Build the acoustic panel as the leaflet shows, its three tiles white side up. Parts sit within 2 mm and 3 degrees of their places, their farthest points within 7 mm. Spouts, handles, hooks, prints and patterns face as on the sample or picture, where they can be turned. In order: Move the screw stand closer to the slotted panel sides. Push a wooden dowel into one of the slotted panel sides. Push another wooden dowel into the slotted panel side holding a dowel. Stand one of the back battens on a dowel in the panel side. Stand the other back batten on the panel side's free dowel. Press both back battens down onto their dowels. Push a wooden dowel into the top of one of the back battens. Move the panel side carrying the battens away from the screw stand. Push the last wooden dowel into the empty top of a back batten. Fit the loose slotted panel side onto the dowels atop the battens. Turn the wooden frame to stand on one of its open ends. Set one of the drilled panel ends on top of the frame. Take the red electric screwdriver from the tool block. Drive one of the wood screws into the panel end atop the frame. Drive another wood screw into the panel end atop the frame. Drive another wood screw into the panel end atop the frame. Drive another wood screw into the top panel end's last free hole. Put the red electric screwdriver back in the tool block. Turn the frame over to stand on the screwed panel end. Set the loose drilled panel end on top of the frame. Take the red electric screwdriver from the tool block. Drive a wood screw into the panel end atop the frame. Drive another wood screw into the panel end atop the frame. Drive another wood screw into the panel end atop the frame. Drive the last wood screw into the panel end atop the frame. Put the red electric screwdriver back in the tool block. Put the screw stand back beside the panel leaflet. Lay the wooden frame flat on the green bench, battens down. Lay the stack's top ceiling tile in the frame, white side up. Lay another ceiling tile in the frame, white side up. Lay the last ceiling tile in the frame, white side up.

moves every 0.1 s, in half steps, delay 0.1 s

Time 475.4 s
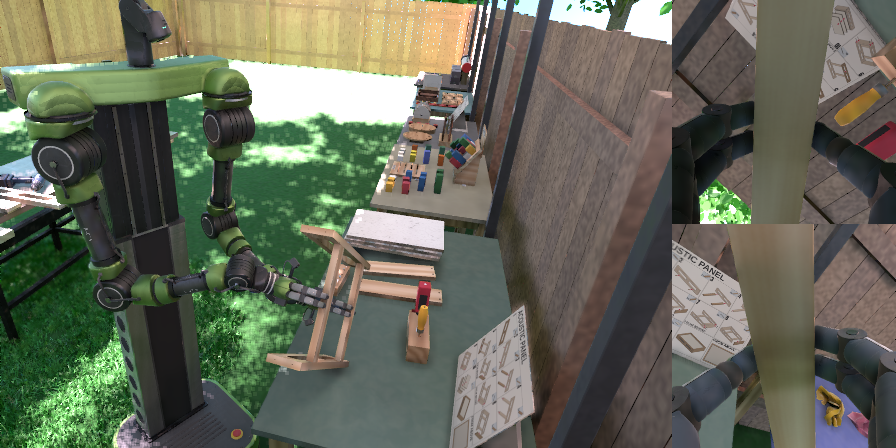C528 R504679485590500457469431435031t500477644i512525645m488525646e365689500 L524724527590500457531569565031t500524643i512476646m488476646e408687597

R532454528461516521500 L518516451461518521500
R535462532463516522500 L516520450463516522500
R536470532462518523500 L512526451463516522500
R538480533462518523500 L509530452465518522500
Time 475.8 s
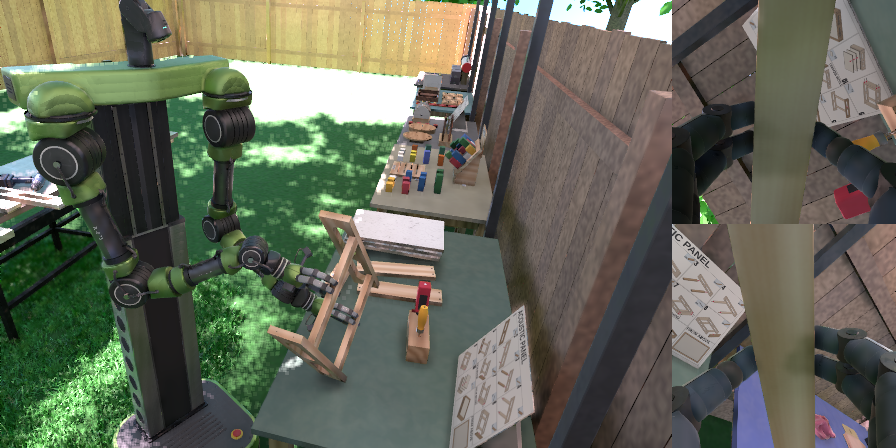C528 R509673489586500449472416453031t500477644i512525645m488525646e375686502 L527727519586500450528584547031t500524643i512476646m488476646e411688593

R538488535462518523500 L504534450464518524500
R538496535464516524500 L501538451464518524500
R537506537466516525500 L495540450464516524500
R538514535465516527500 L489544452466516525500
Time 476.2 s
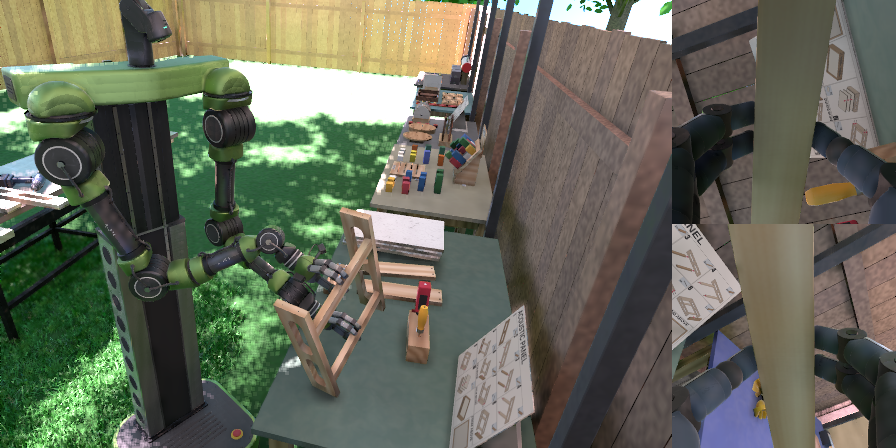C528 R516673494581500441481405474031t500477644i512525645m488525646e385682507 L528735511581500441519595526031t500524643i512476646m488476646e414689589

R536522534465516527500 L486546455468516526500
R534526533468516526500 L483546458468516526500
R526530530473514523500 L480542464473514523500
R522528526476512521500 L480538470476512521500
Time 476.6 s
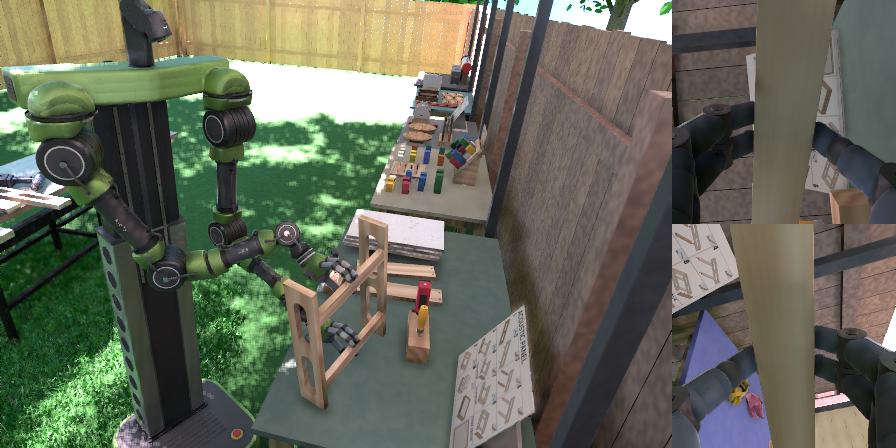C528 R521677498576500435492401490031t500477644i512525645m488525646e395677512 L526741505577500436509599510031t500524643i512476646m488476646e418689586

R515526521482510517500 L479530476482510517500
R511522515486508514500 L482524482486508514500
R506520511 L487522488490506509500
R501522507t500538479m500466484 L492522494
